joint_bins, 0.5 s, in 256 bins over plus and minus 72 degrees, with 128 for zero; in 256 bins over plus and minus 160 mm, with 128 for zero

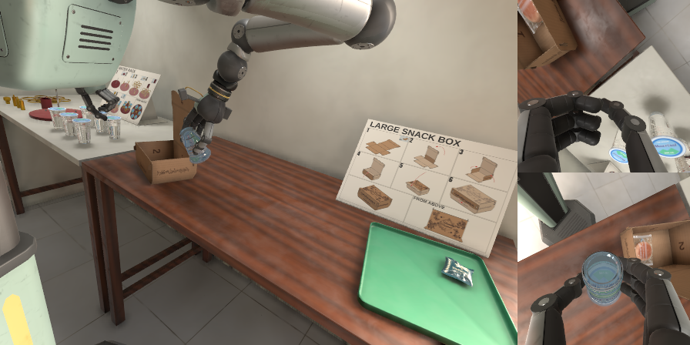R joints 86 57 -98 129 -63 4 117, 376 -139 164, -10 38 -92, 74 65 19, 45, tips 0 -33 145, 23 23 146, 0 30 147, -23 31 147. L joints 100 60 -117 105 -53 4 62, 540 284 145, 16 -26 -95, -28 91 -30, 0, tips 0 0 145, 23 -11 108, 0 -11 108, -23 -11 108. Torso joints 799. Base. Camera -305 -440 400, 91 14 -38, 20 -97 13

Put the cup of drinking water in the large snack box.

133 83 125 125 115 90 153 61 128 127 128 128 128 128 128 127 127 128 128 128 128 128 128 128 128 128 128 0 128 128 128 128 128 128 128 128 128 128 128 128 128 128 128 128
